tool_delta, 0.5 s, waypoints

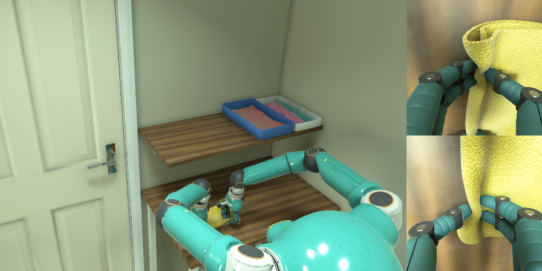R 148 1047 1261, -9 98 15, -47 -18 87, 10, tips 0 -11 144, 12 15 146, -12 16 146. L 14 1047 1190, -4 99 14, -45 -15 88, 9, tips 0 22 146, 12 -4 146, -12 -3 147. Base. Camera 1069, 2 46 89, 100 -4 0

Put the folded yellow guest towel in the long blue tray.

R499504483500500500490t500504498i500495499m500494498 L501504482500500500492t500489497i500507497m500507497 B500500500
